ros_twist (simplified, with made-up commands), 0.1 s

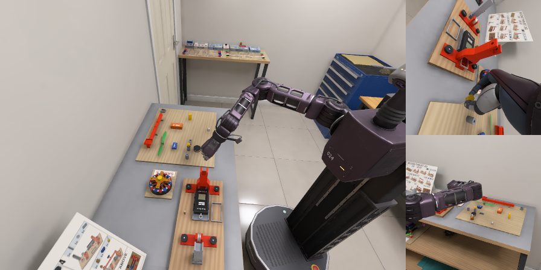R 564 -218 956, 13 -35 -93, 72 67 -15, 4, tips 13 27 104, 13 49 105, 6 38 53, -8 36 47, -18 35 43. Base. Camera 727 347 1614, -17 -73 -66, -98 19 4

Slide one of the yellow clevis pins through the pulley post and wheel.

twist: {linear: {x: -0.054, y: 0.116, z: 0.008}, angular: {x: -0.30, y: -0.25, z: 0.55}}
gripper: {position: 0.000}
thumb: {thumb_x: 0.000, thumb_y: -0.026, thumb_z: 0.011}
index: {index_x: -0.009, index_y: 0.036, index_z: 0.020}
middle: {middle_x: 0.000, middle_y: 0.000, middle_z: 0.000}
ring: {ring_x: 0.000, ring_y: 0.000, ring_z: 0.000}
little: {little_x: 0.000, little_y: 0.000, little_z: 0.000}
cmd_vel: {linear: {x: 0.000, y: 0.000}, angular: {z: 0.00}}
